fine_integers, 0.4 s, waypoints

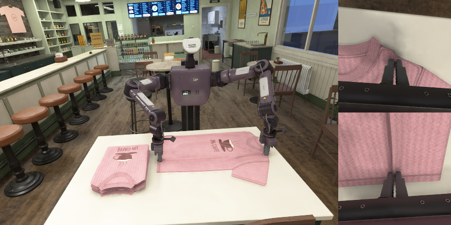R 546 -208 18, -1 0 -100, 100 7 -1, 4. L 504 421 18, 0 0 -100, 100 7 0, 4. Base. Camera 1468 -55 752, -91 -8 -42, -5 100 -7
54612,-20799,1783,-21403,-22890,31,420,50440,42066,1841,-21424,-22941,30,436,0,0,0

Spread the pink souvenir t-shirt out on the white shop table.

53743,-20910,3867,-21382,-22860,210,0,49490,42043,3897,-21344,-22854,116,289,-9,0,0
